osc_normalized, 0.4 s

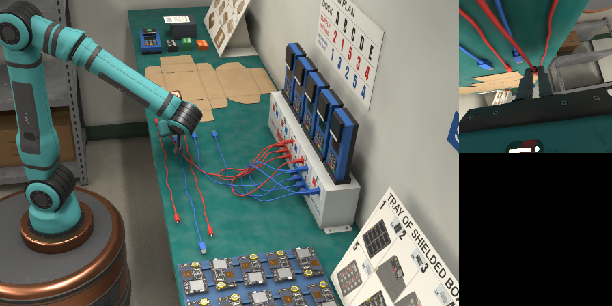R 478 -33 47, -15 73 -67, -98 -20 0, 11. Base. Camera 306 -1656 1098, 19 80 -57, 98 -21 3

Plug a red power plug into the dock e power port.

[0.207, -0.289, 0.432, 0.003, -0.002, -0.426, 1.00, 0.000, 0.000, 0.000]
